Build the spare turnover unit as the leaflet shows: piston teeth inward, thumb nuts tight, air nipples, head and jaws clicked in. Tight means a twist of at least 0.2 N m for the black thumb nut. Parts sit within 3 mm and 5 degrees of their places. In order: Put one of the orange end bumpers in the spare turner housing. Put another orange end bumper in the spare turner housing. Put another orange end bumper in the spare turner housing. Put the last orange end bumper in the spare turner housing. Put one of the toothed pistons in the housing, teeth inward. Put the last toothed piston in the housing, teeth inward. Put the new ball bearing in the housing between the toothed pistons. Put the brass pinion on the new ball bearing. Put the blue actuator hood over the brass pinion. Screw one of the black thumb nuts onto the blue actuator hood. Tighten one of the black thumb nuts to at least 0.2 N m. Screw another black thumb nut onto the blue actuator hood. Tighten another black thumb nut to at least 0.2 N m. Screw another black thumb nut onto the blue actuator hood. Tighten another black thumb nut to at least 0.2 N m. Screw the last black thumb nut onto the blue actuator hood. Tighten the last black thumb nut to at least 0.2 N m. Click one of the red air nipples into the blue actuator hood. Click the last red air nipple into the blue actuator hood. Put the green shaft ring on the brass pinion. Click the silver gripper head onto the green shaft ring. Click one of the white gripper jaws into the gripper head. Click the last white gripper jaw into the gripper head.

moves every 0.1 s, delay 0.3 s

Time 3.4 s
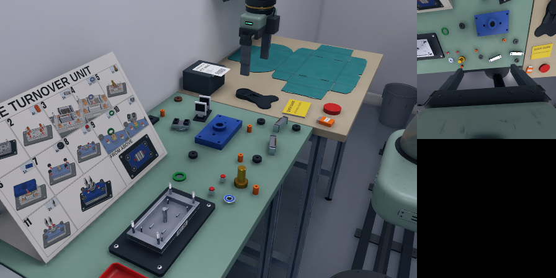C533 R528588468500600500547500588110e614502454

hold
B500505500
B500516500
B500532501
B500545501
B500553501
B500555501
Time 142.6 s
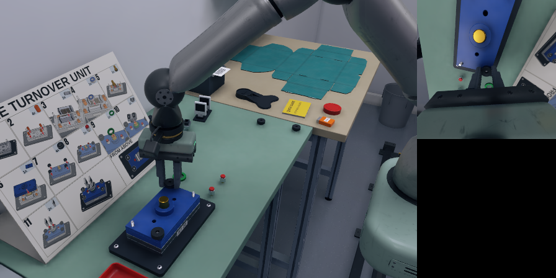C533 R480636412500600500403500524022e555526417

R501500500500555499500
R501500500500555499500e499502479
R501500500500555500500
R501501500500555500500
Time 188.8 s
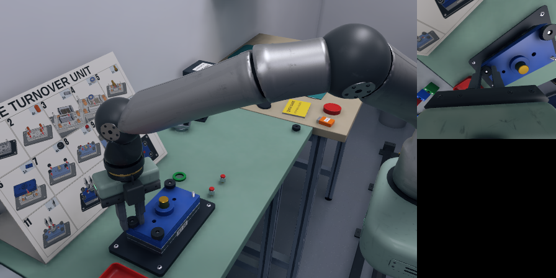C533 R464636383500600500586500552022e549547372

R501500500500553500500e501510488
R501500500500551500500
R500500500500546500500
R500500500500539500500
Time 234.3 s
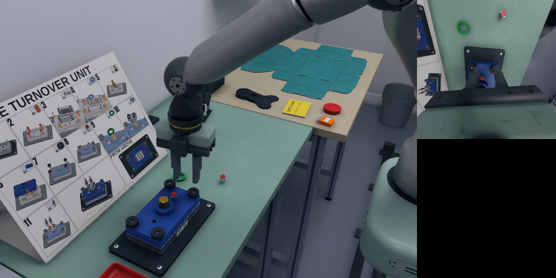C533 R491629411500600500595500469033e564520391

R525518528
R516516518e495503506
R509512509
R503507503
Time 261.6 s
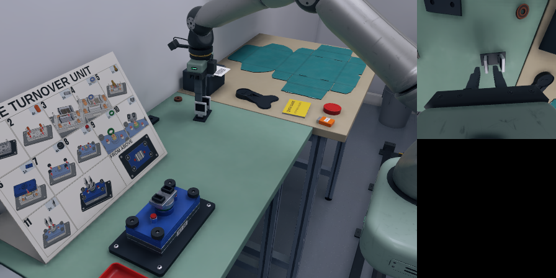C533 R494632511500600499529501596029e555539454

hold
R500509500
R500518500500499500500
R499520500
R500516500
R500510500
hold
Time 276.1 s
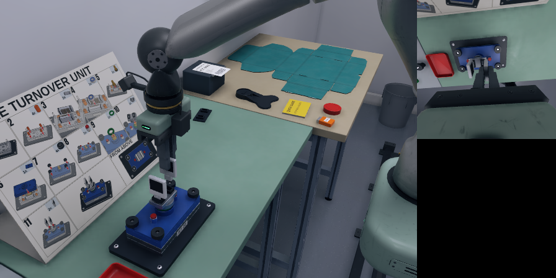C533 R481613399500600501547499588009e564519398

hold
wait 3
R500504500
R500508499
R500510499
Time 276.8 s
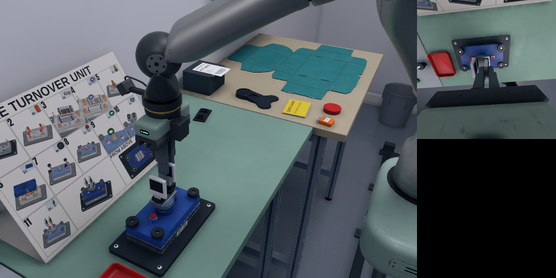C533 R481614397500600500547500588009e563519397

R500508500
R500508500
R500507500
R501505500
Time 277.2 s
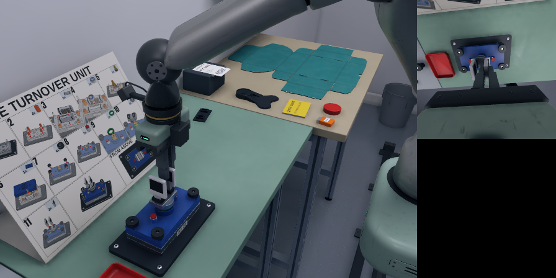C533 R481617397500600501547499588009e563520397

hold
hold
R500500500
R500496500
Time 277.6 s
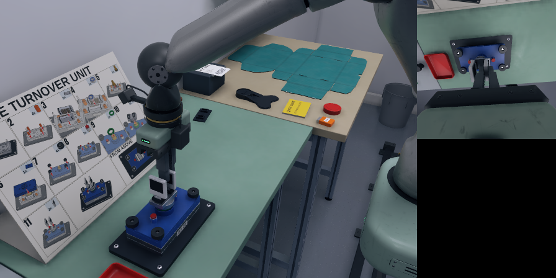C533 R481618397500600500547500588009e562520397

hold
hold
R500498500
hold
hold
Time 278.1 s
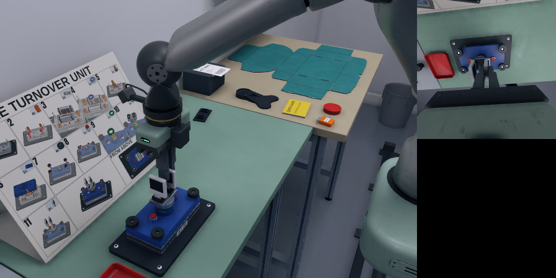C533 R481618397500600500547500588009e562520397

R500501500
R500504500500501500514
R500503500500501500508
hold
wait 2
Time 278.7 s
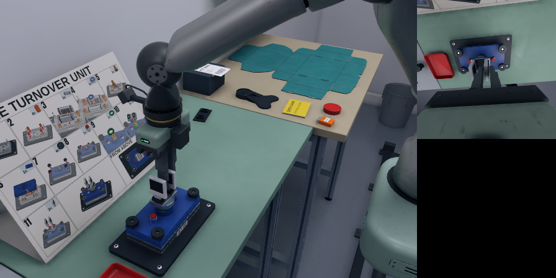C533 R480618397500600501547499588023e562521397

hold
R500493500
R500485500
R501475499
R504469498
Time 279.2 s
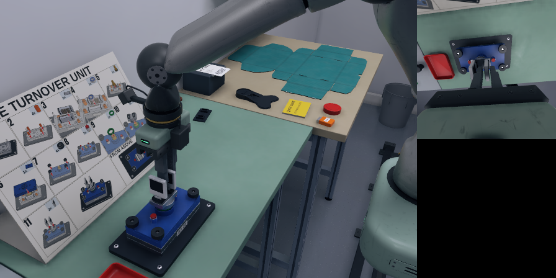C533 R481618397500600501548499588017e562521397

R516467491
R528469485499500500540
R533476482500499500540
R532483483500500500540
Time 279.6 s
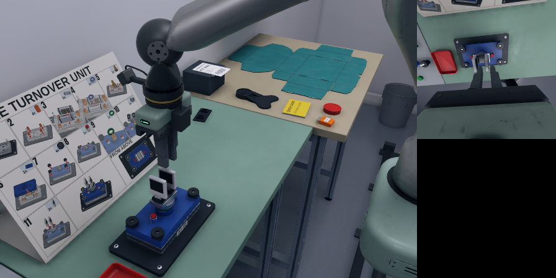C533 R482607396500600501548500588017e566517398

R523490486500500499523
R514494492
R506498496
hold
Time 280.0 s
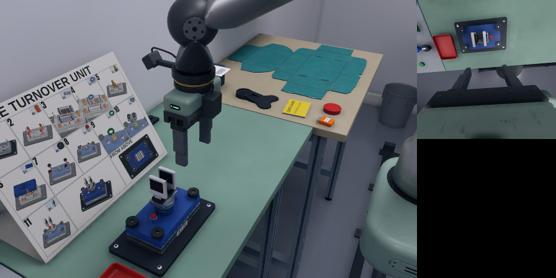C533 R496597389499600500547500588080e580509398

hold
hold
hold
hold
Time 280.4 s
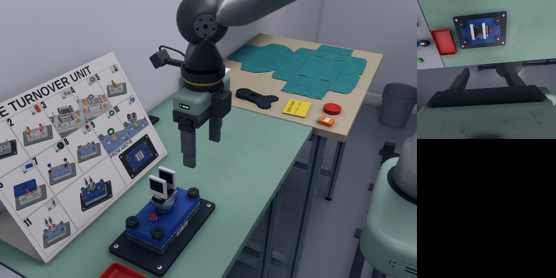C533 R498596388500600500547500588080e583507398

hold
hold
hold
hold
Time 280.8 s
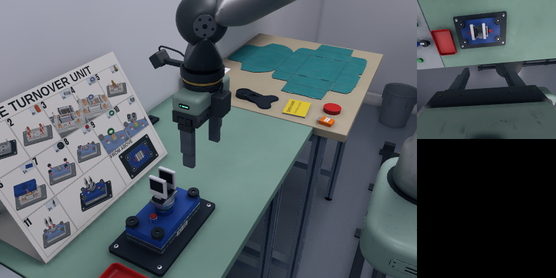C533 R498596388500600500547500588080e583507398

hold
hold
hold
hold
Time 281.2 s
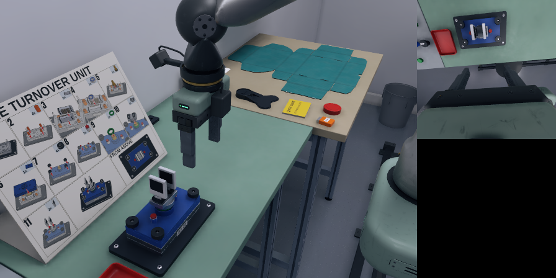C533 R498596388500600500547500588080e583507398

done
